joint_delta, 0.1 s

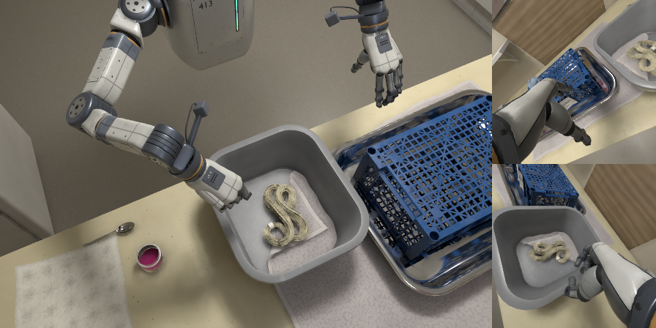R joints 69 45 -48 87 84 -84 -1, 500 -164 214, -17 8 -98, 77 63 -9, 12, tips 17 28 107, 17 66 108, 6 44 74, -10 40 66, -21 39 59. L joints 54 78 -33 129 72 -86 45, 401 262 241, 0 0 -100, -100 0 0, 96, tips 15 12 123, 21 -106 124, 4 -106 125, -13 -107 122, -28 -104 102. Torso joints 522. Camera 859 -278 997, -45 20 -87, 43 90 -1

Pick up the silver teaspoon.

R463568527490529500469498t499500498i500498500m500500501r500500499l500500501 L500499500500499499500500
